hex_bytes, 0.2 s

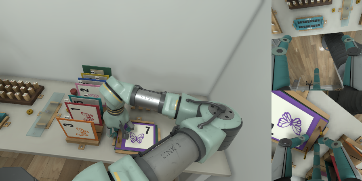R -46 566 319, 0 100 0, -100 0 9, 23, tips 0 -34 146, 11 6 147, -11 6 147. L -608 267 289, 0 100 0, 95 0 32, 142, tips 0 82 147, 71 -41 147, -71 -41 147. Base. Camera 595, 4 71 70, 100 -5 0

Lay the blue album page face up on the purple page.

7E57F568A801803750D90800864800800800800800800800800800800800800800000800800800800800800800800800800800800
